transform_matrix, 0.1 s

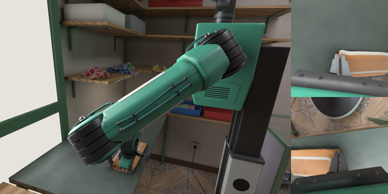R 379 154 818, 7 -28 -96, -3 96 -28, 3. L 484 155 825, -23 -22 -95, 3 -98 22, 5. Base. Camera 127 768 1387, 28 -92 -28, -95 -31 5
right matrix: -0.997 -0.029 0.066 0.379 -0.046 0.958 -0.282 0.154 -0.055 -0.284 -0.957 0.818; gripper: 0.003
left matrix: 0.973 0.035 -0.228 0.484 -0.017 -0.975 -0.220 0.155 -0.230 0.218 -0.948 0.825; gripper: 0.005
base: 0.000 0.000 0.000

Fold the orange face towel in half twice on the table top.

right matrix: -0.997 -0.029 0.065 0.380 -0.046 0.958 -0.283 0.153 -0.054 -0.285 -0.957 0.817; gripper: 0.008
left matrix: 0.973 0.035 -0.229 0.485 -0.017 -0.975 -0.221 0.155 -0.231 0.219 -0.948 0.825
